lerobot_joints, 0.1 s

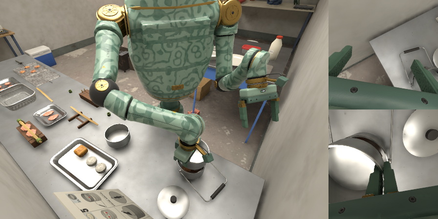R joints 67 15 -92 78 -139 91 -2, 452 -53 106, -1 0 -100, 65 -76 -1, 5. L joints 16 2 -7 130 52 -139 60, 450 214 269, 57 1 -82, 0 -100 -1, 110. Torso joints 447. Base. Camera 786 -204 699, -74 16 -66, 23 97 -2
{"right_j1.pos": 67.4, "right_j2.pos": 15.2, "right_j3.pos": -92.5, "right_j4.pos": 78.0, "right_j5.pos": -139.1, "right_j6.pos": 91.2, "right_j7.pos": -2.0, "right_grip.pos": 4, "left_j1.pos": 15.8, "left_j2.pos": 1.9, "left_j3.pos": -7.4, "left_j4.pos": 130.1, "left_j5.pos": 51.6, "left_j6.pos": -139.0, "left_j7.pos": 60.1, "left_grip.pos": 100, "t1.pos": 447.0, "forward.pos": 0.0, "left.pos": 0.0, "turn_left.pos": 0.0}

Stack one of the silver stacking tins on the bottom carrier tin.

{"right_j1.pos": 66.6, "right_j2.pos": 15.2, "right_j3.pos": -92.5, "right_j4.pos": 76.2, "right_j5.pos": -138.9, "right_j6.pos": 89.9, "right_j7.pos": -2.9, "right_grip.pos": 0, "left_j1.pos": 15.8, "left_j2.pos": 1.9, "left_j3.pos": -7.4, "left_j4.pos": 130.1, "left_j5.pos": 51.5, "left_j6.pos": -139.0, "left_j7.pos": 60.1, "left_grip.pos": 100, "t1.pos": 447.0, "forward.pos": 0.0, "left.pos": 0.0, "turn_left.pos": 0.0}
